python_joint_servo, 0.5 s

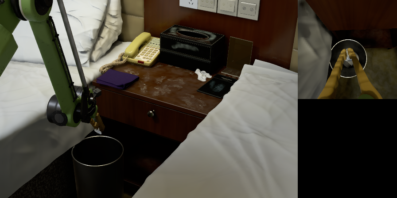R joints -13 66 160 0 55 0, 878 189 416, 55 12 -83, 21 -98 0, 2. Torso joints 38. Camera -410 -814 1463, 75 45 -49, 51 -86 0
arm.servo_j([-0.223, 1.149, 2.785, -0.008, 0.960, 0.009])
arm.gripper.move(0.002)
torso.move(0.038)

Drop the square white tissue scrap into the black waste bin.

arm.servo_j([-0.223, 1.143, 2.783, -0.009, 0.961, 0.010])
arm.gripper.move(0.005)
torso.move(0.030)
